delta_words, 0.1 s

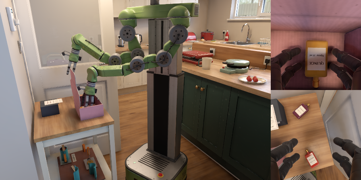R -507 363 1519, -34 94 1, -21 -9 97, 74, tips 18 -45 147, 18 45 147, -18 45 147, -18 -45 147. L -361 566 1310, -28 95 -13, -43 0 90, 64, tips 19 41 147, 18 -39 147, -18 -38 147, -18 39 147. Base. Camera 1394, -1 33 94, 100 3 0

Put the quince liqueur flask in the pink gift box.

R right 0 tipaway 0 close 1t500500500i500500500m500500500r500500500 L right 1 up 20 away 1 tipaway 0 close 2t500499500i500500500m500500500r500499500 B500500500
